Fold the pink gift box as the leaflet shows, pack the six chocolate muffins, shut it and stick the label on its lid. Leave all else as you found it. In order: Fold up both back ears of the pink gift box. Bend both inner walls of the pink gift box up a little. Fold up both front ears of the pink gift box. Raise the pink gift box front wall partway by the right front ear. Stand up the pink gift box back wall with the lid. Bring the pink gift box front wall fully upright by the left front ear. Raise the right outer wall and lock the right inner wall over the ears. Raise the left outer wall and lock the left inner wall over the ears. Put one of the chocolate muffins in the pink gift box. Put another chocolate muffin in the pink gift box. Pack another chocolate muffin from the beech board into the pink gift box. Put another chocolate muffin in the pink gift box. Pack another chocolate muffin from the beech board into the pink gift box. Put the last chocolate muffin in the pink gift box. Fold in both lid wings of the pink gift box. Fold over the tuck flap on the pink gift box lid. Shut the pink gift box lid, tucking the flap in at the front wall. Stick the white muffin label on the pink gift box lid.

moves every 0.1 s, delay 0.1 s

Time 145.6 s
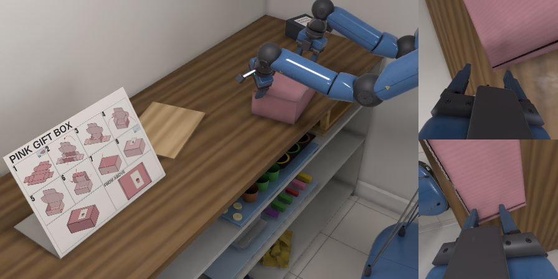C537 R584758699476596511425474561034e669730669 L537759662489582557531557424061e612720589

R522500564514512520500 L512495511498503502460
R522498565515512521500 L512496511498503502460
R523498566517511521500 L512497511498502501462
R523498566519511520500 L511496511499502501500
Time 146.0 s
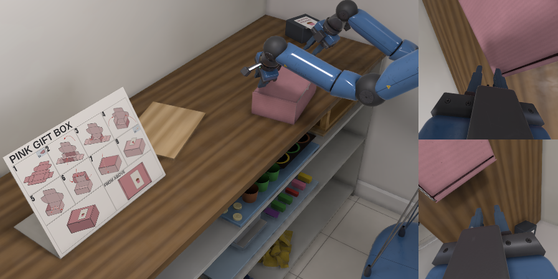C537 R595758728452579538450440562028e688739669 L542757667489583555526556421014e615721592

R523497566521510519500 L512496511499502502500
R524498565521509517500 L512497510498502502500
R524502564521507515500 L512496511498503501500
R524506563521506514500 L511496511498503501500
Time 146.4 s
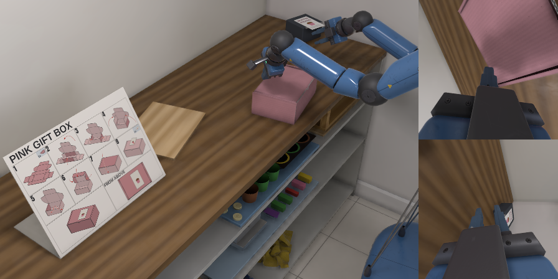C537 R605757753443554562473416547028e698743668 L547756671489584553523554419000e617721593

R524511562521506512500 L511496511498502502500
R525516560520505509500 L511496510498502502500
R523519555517503507500 L507498506
R521519550515502506500 L502499502
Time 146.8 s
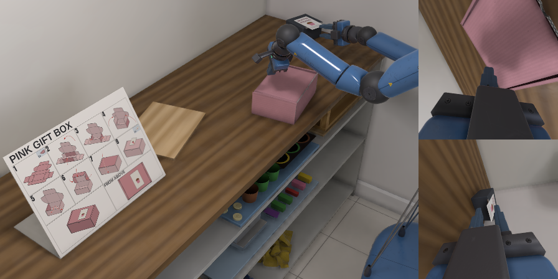C537 R616762779442523578490403521028e701743671 L552754676488585551519553417000e619721596

R517517541511501505500
R512512530508501503500
R507506516
hold
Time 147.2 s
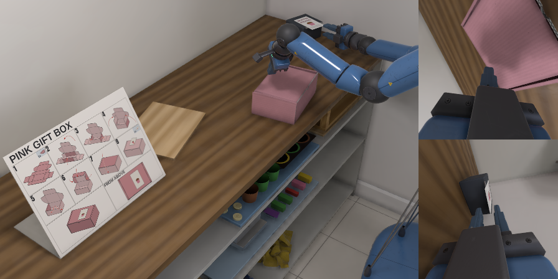C537 R623769795443507582496400506028e698738683 L552754676488585551519553417000e619721596

R501500500500500500500
hold
hold
hold
hold
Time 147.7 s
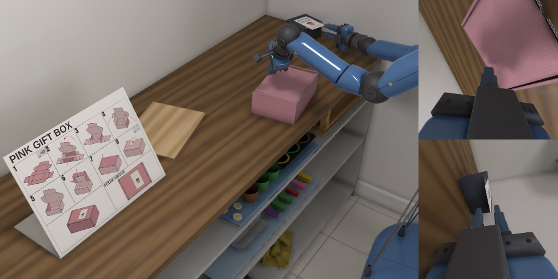C537 R623769795443507582496400506028e697738684 L552754676488585551519553417000e619721596

R500499500
hold
R500499500
hold
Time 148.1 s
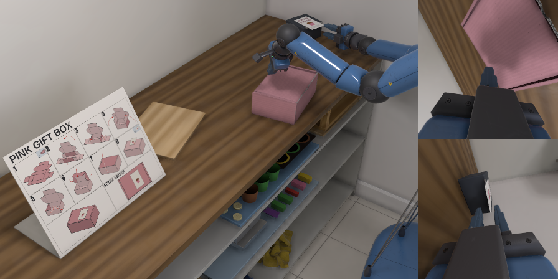C537 R623769796443507582496400506028e697738684 L552754676488585551519553417000e619721596

hold
R489500506500499500500
R479499512
R480499514500499500500
R487501513
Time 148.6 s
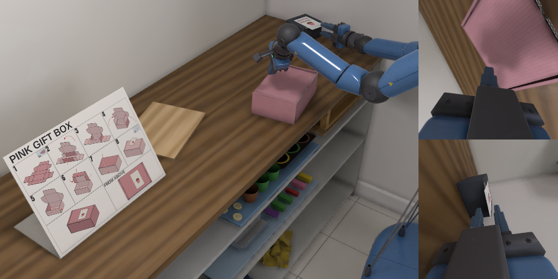C537 R618768798442507581496400505028e694735689 L552754676488585551519553417000e619721596

R494500508
R498499503
hold
R501498500500500500472
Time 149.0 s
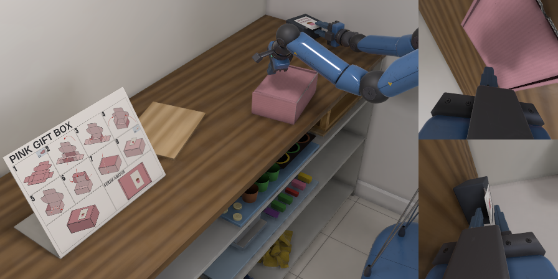C537 R615769802442507581496400506028e689731695 L552754676488585551519553417000e619721596

hold
R500500500
hold
hold
